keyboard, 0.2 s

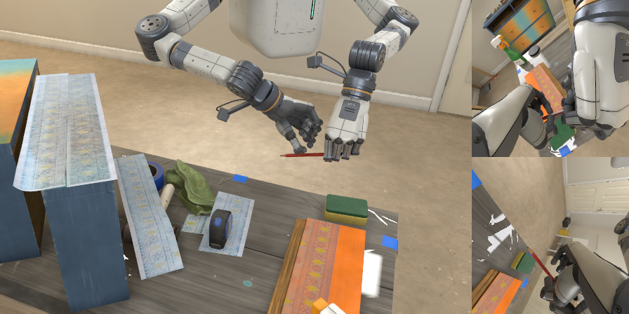R 181 452 799, 56 69 -46, 51 16 85, 14, tips 18 26 107, 17 68 107, 6 43 75, -10 40 66, -21 39 60. L 223 453 775, 2 98 20, 39 -19 90, 0, tips 18 -35 106, 19 -52 108, 6 -44 68, -10 -41 60, -21 -40 54. Camera 612, 2 51 86, 100 -4 0

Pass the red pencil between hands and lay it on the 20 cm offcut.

R> d2 f6 s1 i1 j1 x2 thumb 0 0 1 index -1 0 0 middle 0 0 -1 little 0 0 -1
